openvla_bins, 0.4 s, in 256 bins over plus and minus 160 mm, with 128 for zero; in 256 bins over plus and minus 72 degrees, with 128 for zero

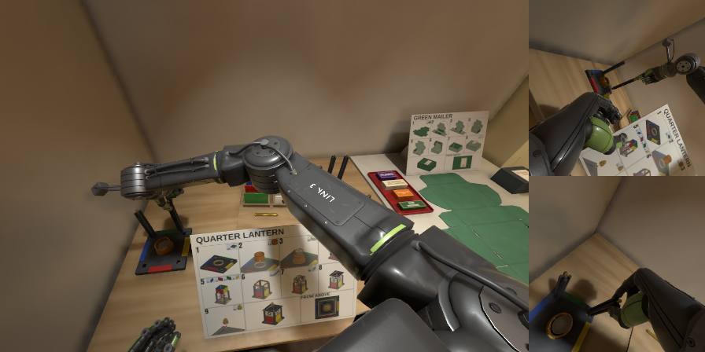R -304 92 640, -1 74 67, -13 -66 74, 2, tips 15 34 123, 16 57 125, 6 45 63, -10 43 56, -22 42 51. L -202 332 423, 62 -58 53, 75 21 -63, 26, tips 15 -27 124, 21 -67 125, 4 -67 126, -12 -68 122, -27 -70 109. Base. Camera 680, 0 -75 -66

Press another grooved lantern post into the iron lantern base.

128 131 130 128 128 128 0 128 128 128 128 128 128 128 128 128 128 128 128 128 128 128 128 128 128 128 128 128 68 128 128 128 128 128 128 128 128 128 128 128 128 128 128 128 128 128 128
